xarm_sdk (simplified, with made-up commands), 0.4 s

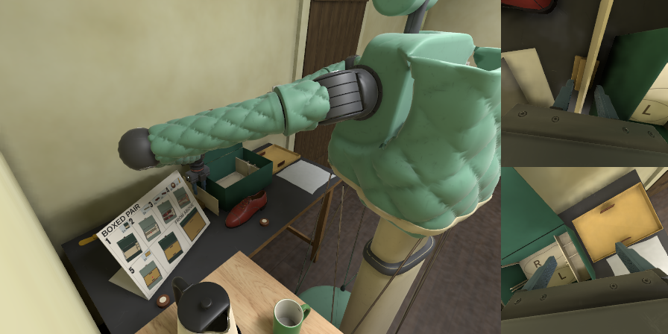R 730 47 1085, 39 0 -92, 0 -100 0, 110. L 633 470 891, 0 -1 -100, 26 -96 1, 40. Base. Camera -415 814 1707, 72 -44 -53, -51 -86 1
right.set_servo_cartesian([729.9, 46.8, 1084.6, 179.8, -22.8, -0.1])
right.set_gripper_position(850)
left.set_servo_cartesian([633.4, 469.9, 890.9, 179.7, 0.0, 15.2])
left.set_gripper_position(309)
base.move(0.0, 0.0, 0.0)

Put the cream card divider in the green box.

right.set_servo_cartesian([729.7, 46.7, 1084.8, 179.9, -22.8, -0.1])
left.set_servo_cartesian([633.0, 469.6, 891.1, 180.0, -0.4, 15.2])
left.set_gripper_position(0)
base.move(0.0, 0.1, 0.0)
